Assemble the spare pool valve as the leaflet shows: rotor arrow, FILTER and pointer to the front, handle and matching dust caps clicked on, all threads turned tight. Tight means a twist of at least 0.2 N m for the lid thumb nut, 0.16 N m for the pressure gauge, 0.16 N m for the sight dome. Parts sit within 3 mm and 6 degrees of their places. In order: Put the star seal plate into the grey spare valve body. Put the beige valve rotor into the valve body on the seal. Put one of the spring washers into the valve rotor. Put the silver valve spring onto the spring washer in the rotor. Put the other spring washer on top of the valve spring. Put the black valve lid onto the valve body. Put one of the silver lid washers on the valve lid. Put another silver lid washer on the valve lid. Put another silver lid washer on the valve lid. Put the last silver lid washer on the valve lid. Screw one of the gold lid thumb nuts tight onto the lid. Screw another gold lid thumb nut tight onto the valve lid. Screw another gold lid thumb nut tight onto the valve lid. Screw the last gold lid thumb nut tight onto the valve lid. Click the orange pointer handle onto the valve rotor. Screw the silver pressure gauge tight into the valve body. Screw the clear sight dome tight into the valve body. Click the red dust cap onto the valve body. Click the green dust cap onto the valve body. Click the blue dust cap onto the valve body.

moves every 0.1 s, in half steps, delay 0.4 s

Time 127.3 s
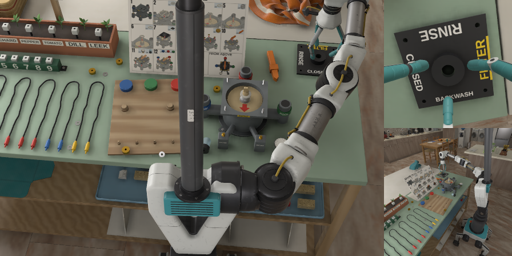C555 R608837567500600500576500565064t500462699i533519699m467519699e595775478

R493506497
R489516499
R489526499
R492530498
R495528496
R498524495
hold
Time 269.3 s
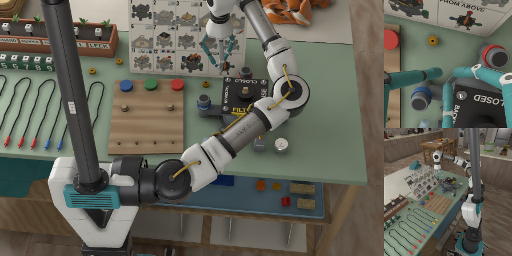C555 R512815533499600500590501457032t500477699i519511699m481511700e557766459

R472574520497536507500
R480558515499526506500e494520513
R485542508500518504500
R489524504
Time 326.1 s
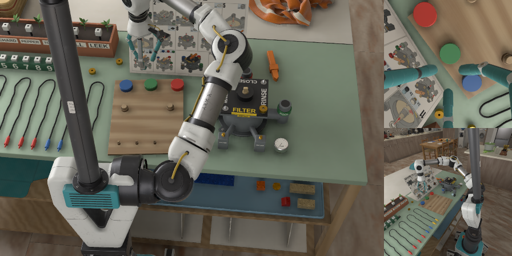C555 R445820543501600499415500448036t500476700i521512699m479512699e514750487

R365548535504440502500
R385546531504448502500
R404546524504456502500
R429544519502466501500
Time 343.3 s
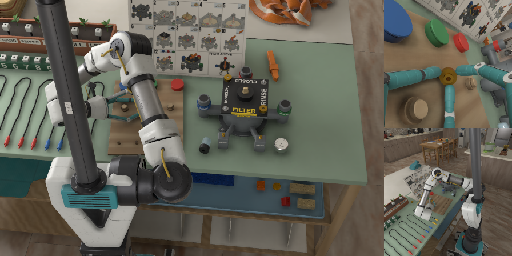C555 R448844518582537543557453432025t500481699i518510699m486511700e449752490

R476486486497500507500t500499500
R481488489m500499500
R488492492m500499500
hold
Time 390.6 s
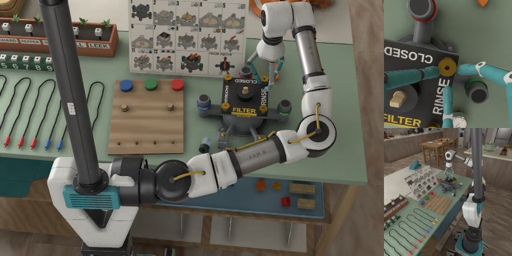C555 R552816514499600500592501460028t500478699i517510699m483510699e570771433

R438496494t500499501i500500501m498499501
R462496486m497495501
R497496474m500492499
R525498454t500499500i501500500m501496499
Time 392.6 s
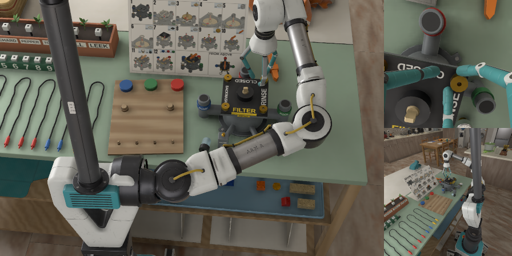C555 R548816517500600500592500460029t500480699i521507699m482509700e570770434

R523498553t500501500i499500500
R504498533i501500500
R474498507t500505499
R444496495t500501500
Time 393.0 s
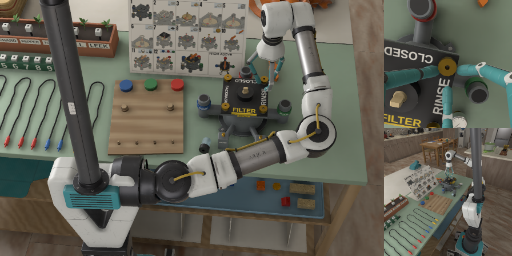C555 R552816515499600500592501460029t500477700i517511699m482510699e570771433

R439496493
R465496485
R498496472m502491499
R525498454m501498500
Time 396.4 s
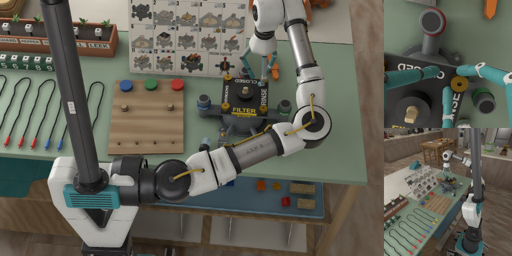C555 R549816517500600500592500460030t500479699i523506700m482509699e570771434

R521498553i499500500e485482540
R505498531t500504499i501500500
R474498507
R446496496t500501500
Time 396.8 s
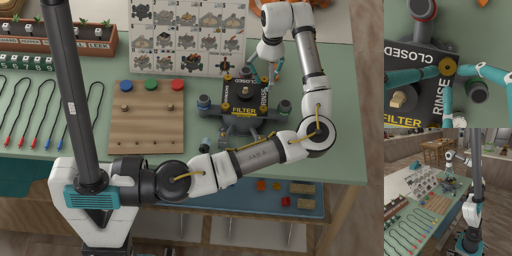C555 R552816514499600500592501460029t500478700i517511699m482510700e570771433

R438496494
R464496487
R498496472m502492499
R525496454
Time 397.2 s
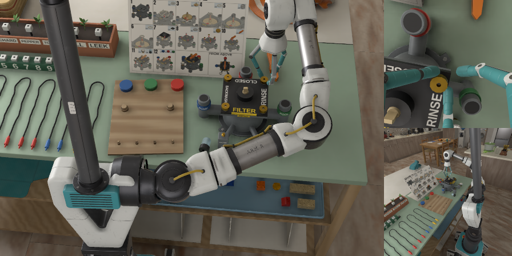C555 R553816520500600500591500459029t500480699i518511699m484514700e569770436

R532496449m501500500
R526498475i494504500
R519498511i490502499
R517498539
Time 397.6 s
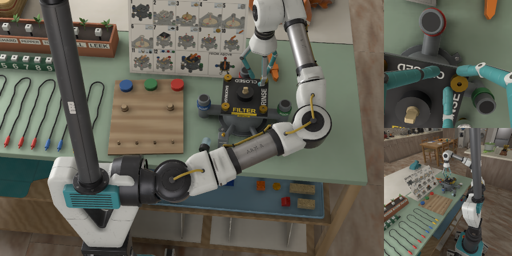C555 R549816517500600500592500460030t500480699i523506700m482509700e570771434

R512498544i499500500
R501498521i501500500
R484498497
R478496485t500502499
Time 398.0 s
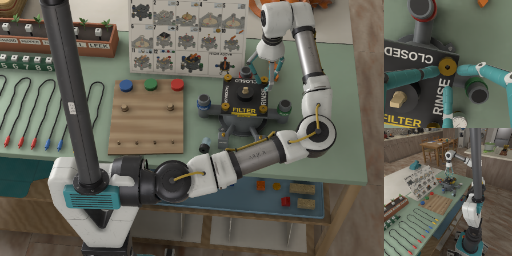C555 R552816516499600500592501460029t500477700i517511699m483510700e570771433

hold
hold
Rt500499501
R496498498
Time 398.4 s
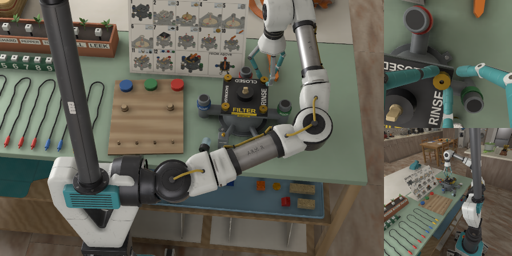C555 R552816518500600500591500459028t500479700i517511699m483510700e570771434

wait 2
Rt500504500i498498500m503498500
Rt500506500i496497500m505497500
Rt500506500
Rt500502500i500499500m500500499
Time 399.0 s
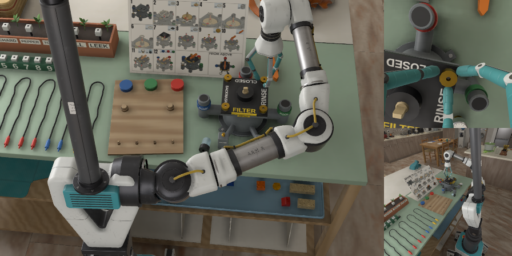C555 R551816517500600500591500460028t500479700i517511699m483510700e570771434

Rt500511496i487493495m513492495
Rt500520491i475485488m526485488
R498496499500508500500t500528488i466480483m535480483
R499496497500546500500
R499496497500590500500t500523491i470482486m531484486e502492501
R499496497500624500500t500526489i467480483m534483483
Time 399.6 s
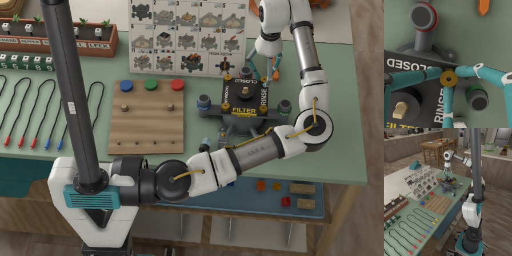C555 R551816517500600500591500460020t500485700i515509699m485508699e570771434

R499494497500638500500
R499496497500644500500
R499494497500646500500m532482484
R499494497500646500500
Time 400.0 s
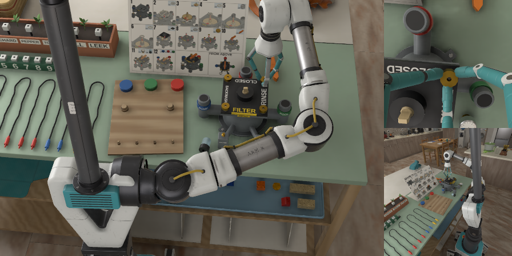C555 R551817517500600499576500435018t500486699i515508699m486507699e570770434

R499494497500646500500e502496501
R500494496500646500500
R498494495500642500500i465482483
R498494495500622500500
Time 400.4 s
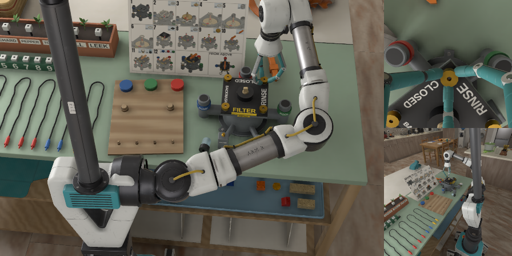C555 R551817518500600499496499400018t500486698i515508699m487508699e570770434

R498494495500600500500
R495494496500582500500
R495494496500574500500
R495494496500572500500e503496499
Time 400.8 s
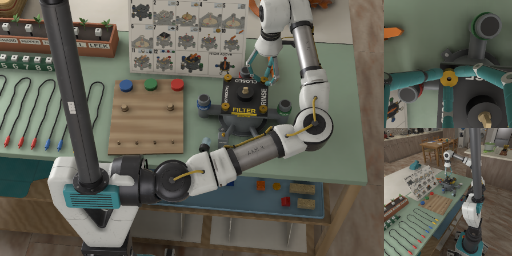C555 R551817518500600500426499433018t500486698i515508699m487507699e570770434

R495494496500570500500
R495494496500570500500t500525490m533483484
R495494496500570500500
R495494496500572500500
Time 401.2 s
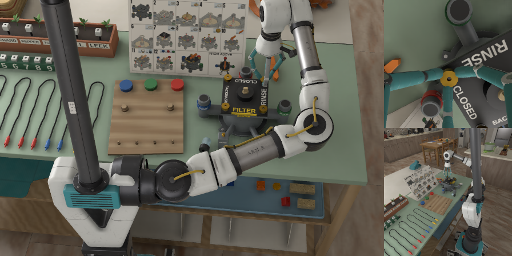C555 R551817518500600500406500467018t500486698i515508699m487507699e570770434

R495494497500572500500
R495494497500570500500
R495494497500570500500
R493494497502570501500
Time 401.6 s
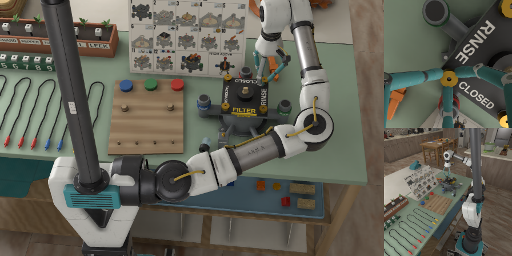C555 R552817518500600500401500511018t500486698i515508699m487508699e570770434

R493494497502572501500e503498499
R495494497502572501500e503498499
R495494497500570500500m534484484
R494494499500570500500
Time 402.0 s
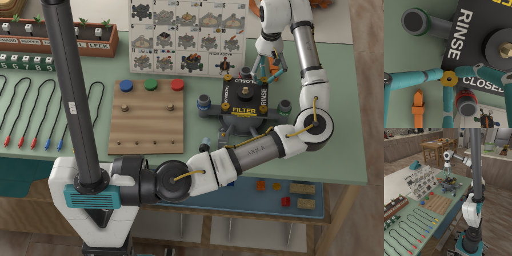C555 R552817517500600499410500544018t500486698i515508699m487508699e570770434

R494494499500568500500
R494494499502558501500
R494494499502546501500
R494494499502528501500
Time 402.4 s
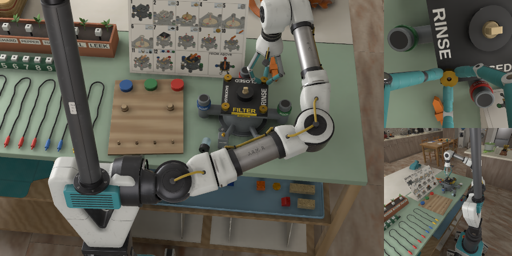C555 R552817517500600500435500576018t500486698i515508699m487508699e570770434

R494494499500514500500
hold
hold
hold
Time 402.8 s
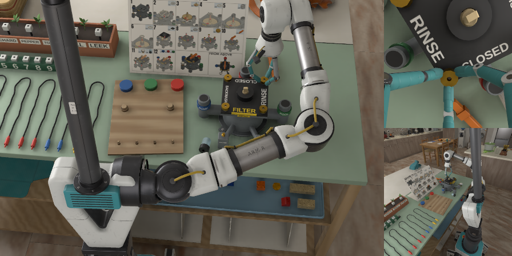C555 R552817517500600500463500593018t500486698i515508699m487508699e570770434

R496496498i464483483m533483484
hold
hold
R496496498
hold
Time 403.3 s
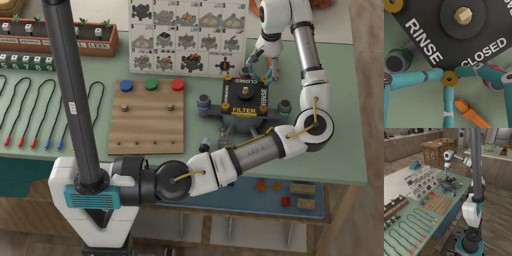C555 R552817517500600500465500594018t500486698i515508699m487508699e570770434

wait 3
Rt500517494i474487489m524488490
Rt500505499i492496498m507496498
Rt500499500i501500500m499500500
R499498497t500499500i501501500m499501500
R499498497t500499500i501501500m499501500
Rt500499500i501501500m499501500
Rt500495500i504503500m496502500
Rt500494500m496502500
Rt500495500i502501500
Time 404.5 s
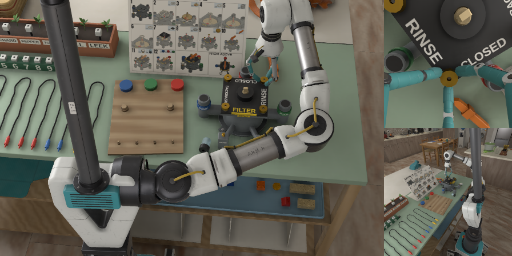C555 R552817517500600500465500594024t500484699i517510699m485510699e570770434

hold
Rm499500500
hold
hold
R494494499500486500500
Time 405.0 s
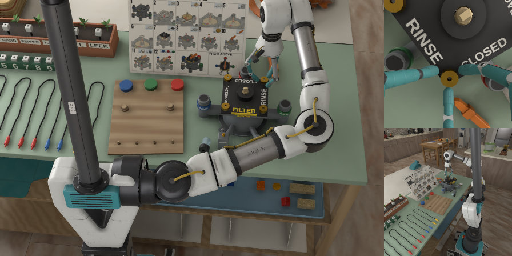C555 R552817517500600500465500594034t500477699i520512699m480512699e570770434

R488490501500470500500
R488490501501444498500
R491492500501420498500
R496496498500394500500
R499498497500376500500
R499498497500364500500e503500499
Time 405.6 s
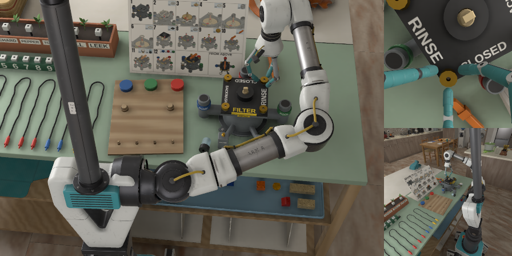C555 R551816517500600500448500585034t500477699i520512699m480512699e570770434

R498496499501358498500
R496496498501356498500
R496498498499356497500
R496498498498356499500
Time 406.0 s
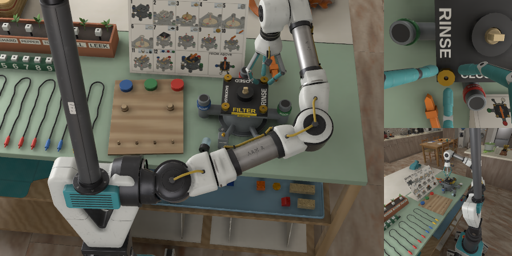C555 R551816517500600500409500541034t500477699i520512699m480512699e570771434

R496496498500356500500e501500503
R496496498500356500500
R499498497501356498500
R499496497501356498500
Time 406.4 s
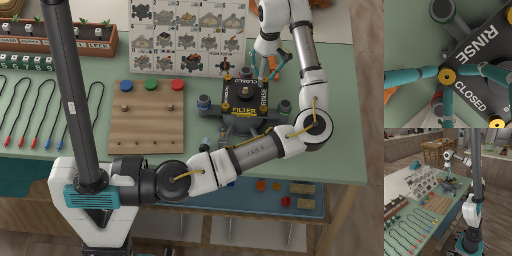C555 R551816517500600500408500462034t500477699i520512699m480512699e570771435

R499496497501356498500
R496496498500356500500e500500504
R496498498498356499500
R496498498500356500500
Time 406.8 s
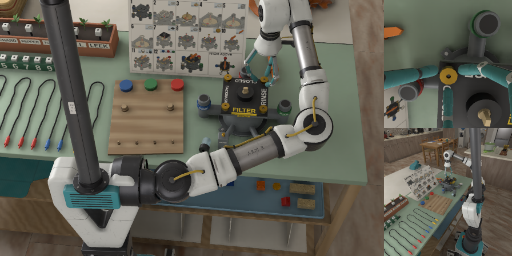C555 R550816517500600500465500406034t500477699i520512699m480512699e570771435

R499498497501356498500
R499498497501356498500e502502496
R499496497501356498500
R496496498500358500500
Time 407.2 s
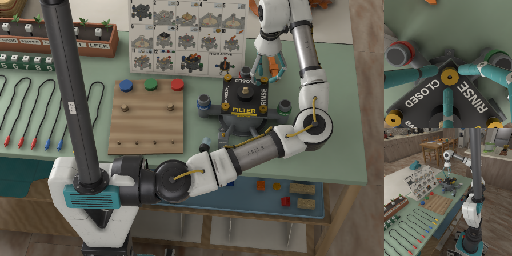C555 R550816517500600499544499410034t500477699i520512699m480512699e570771435

R496496498498358499500
R498498499498356499500
R496496498500356500500e501500503
R497496496500356500500
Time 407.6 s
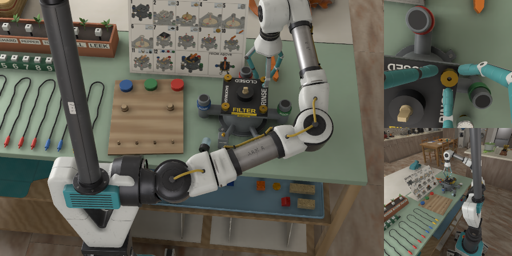C555 R550816517500600500598500480034t500477699i520512699m480512699e570771435

R497496496500356500500
R499496497501356498500
R498498499501364498500e501502498
R498498499500402500500
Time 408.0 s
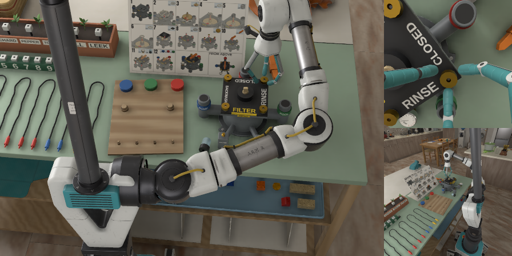C555 R550816517500600500587500549034t500477699i520512699m480512699e570771435

R496498498500446500500
hold
hold
hold
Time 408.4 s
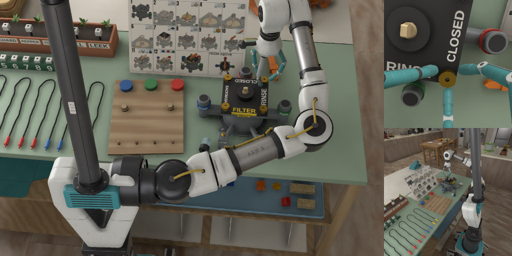C555 R551816518500600501529500596034t500477699i520512699m480512699e570771434

hold
R502496496t500504500i496498500m504497500
R503496495500508500500
R503496495500544500500t500504500i496498500m504498500
R500496496500588500500t500504500i496498500m504498500
R499496497500624500500t500504500i496498500m505497500
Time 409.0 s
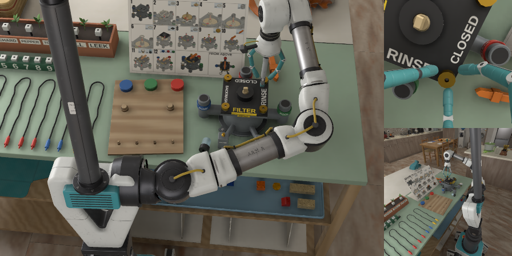C555 R550816518500600500521500598034t500477699i520512699m480512699e570771434

R498496499500640500500t500504500i500499500m500499500e500498500
R498498499500644500500t500505498i492496497m506496497
R498498499500644500500t500515494i479490491m519489491
R498498499502644501500t500525490i467484485m531482485
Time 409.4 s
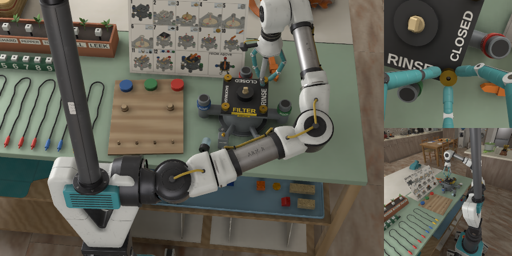C555 R551816517500600500556500583022t500483699i516509700m485509700e570772434

R498496499502644501500t500527489i465482483m532482484
R498496499502644501500t500526490e501498498
R499496497500644500500t500525490i467481484m533485485
R499494497500644500500
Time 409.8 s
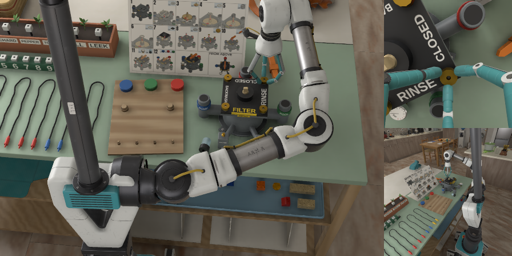C555 R551816517500600499597500526019t500484699i515508699m487507698e570771434

R499496497500646500500m533486485
R499494497502646501500
R499494497502646501500e502498496
R500494496502644501500
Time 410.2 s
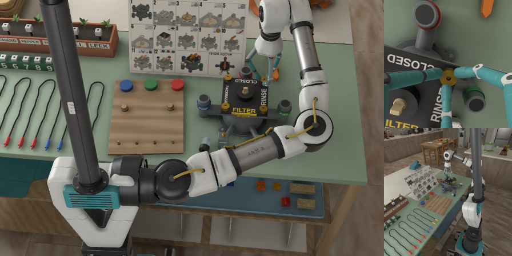C555 R551816517500600500585500448018t500485698i514508699m487506698e570771434

R500494496500644500500
R500496496500644500500
R500494496500644500500
R500494496500646500500e501498498
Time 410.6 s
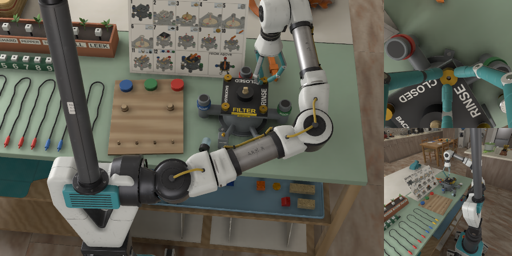C555 R551816517500600500509500400018t500485698i515508699m487506698e570771434

R501494494501646503500i464484483
R498494495502646501500i464489484m530478484
R496494494499644502500i462494484m526473485
R496494494499644502500i462499485m522468485
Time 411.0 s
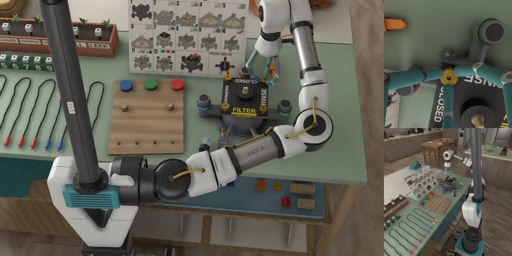C555 R551816517500600500434500425018t500485698i516503698m489511698e570771434

R495494493499644502500i460501484m519466485
R495494493500644500500i460503485m518464485
R494492499502644501500i464508487m517460485
R496492505502642501500i472496487m523471485
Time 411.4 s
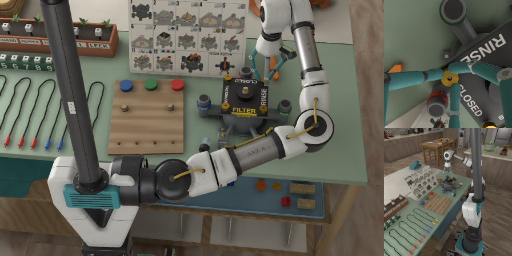C555 R552816518500600501401500487018t500486697i516498698m495516698e570771434

R494492504502632501500t500524491i474497489m521469485
R494492504500594500500t500525491i474498490m514471488
R494492504500552500500i474499490m505480494e500486500
Rt500525491i473499489m505484495
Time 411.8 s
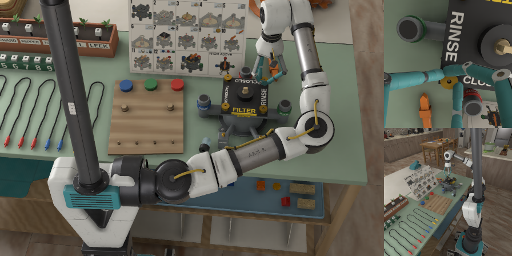C555 R552816516500600500423500563015t500488697i506491694m504518696e570772433

Rt500494503i501515506m480498510
Ri499513506m482497510
Ri498513505
R498504504i494511503
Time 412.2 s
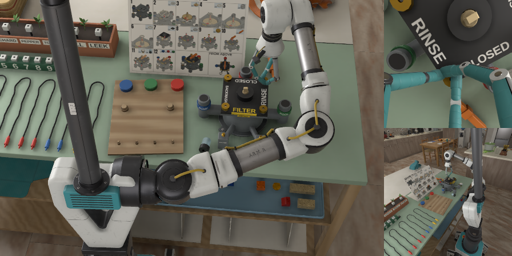C555 R552816516500600499464501593013t500490697i506489694m516504690e570770434

R501500498500500500500t500510497i488507498m500495500
Rt500521493i476500491m512488493
Rt500526489i468495485m520483487
Rt500518493i474498490m514487492
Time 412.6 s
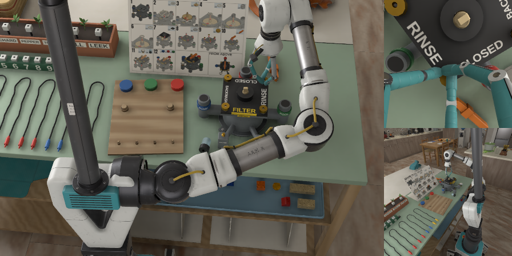C555 R551815517500600500465500594011t500484700i507490697m507501695e569770434

R500500500t500516494i473498489m513486491
Rt500516494i471497488m514486490
R498498499500500500500t500517493i470497487m515485489
Rm516485489
